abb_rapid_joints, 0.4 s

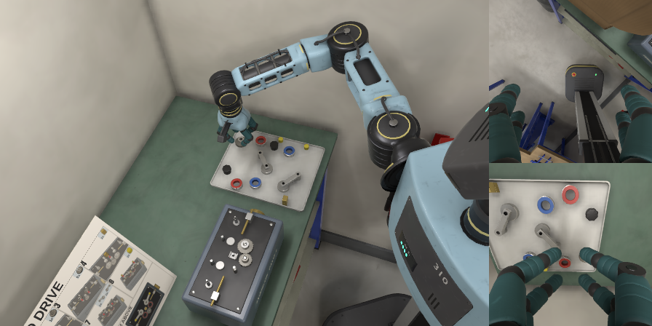R joints 80 100 -90 100 84 -84 35, 331 -566 1010, -8 -10 -99, 82 -57 -1, 20, tips 19 -18 131, 19 18 131, -19 18 131, -19 -18 131. L joints 113 51 -85 117 -67 103 -20, 378 161 1217, 0 0 -100, 0 -100 0, 112, tips 19 66 131, 19 -66 131, -19 -66 131, -19 66 131. Torso joints 794. Base. Camera 419 207 1978, -7 -57 -82, -96 25 -10
T_ROB_R: MoveAbsJ [79.6,100.4,-90.4,99.9,83.9,-84.0,35.3], vmax, fine, tool0;
T_ROB_R: g_MoveTo 20.0;
T_ROB_R: Set_thumb [18.6,-17.8,130.9];
T_ROB_R: Set_index [18.6,18.4,130.8];
T_ROB_R: Set_middle [-18.6,17.5,130.9];
T_ROB_R: Set_ring [-18.6,-17.7,130.9];
T_ROB_L: MoveAbsJ [112.9,50.6,-85.4,117.0,-66.5,102.6,-20.2], vmax, fine, tool0;
T_ROB_L: g_MoveTo 111.7;
T_ROB_L: Set_thumb [18.6,66.1,131.0];
T_ROB_L: Set_index [18.6,-66.1,131.0];
T_ROB_L: Set_middle [-18.6,-66.1,131.0];
T_ROB_L: Set_ring [-18.6,66.2,131.0];
Set_torso [793.8];
Set_base [0.0,0.0,0.0];

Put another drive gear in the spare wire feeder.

T_ROB_R: MoveAbsJ [73.0,95.3,-96.9,79.5,84.3,-69.2,13.2], vmax, fine, tool0;
T_ROB_R: g_MoveTo 20.3;
T_ROB_R: Set_thumb [18.6,-17.4,130.8];
T_ROB_R: Set_index [18.6,18.5,130.7];
T_ROB_R: Set_middle [-18.6,17.0,130.6];
T_ROB_R: Set_ring [-18.6,-17.5,130.6];
Set_base [0.1,0.0,0.0];
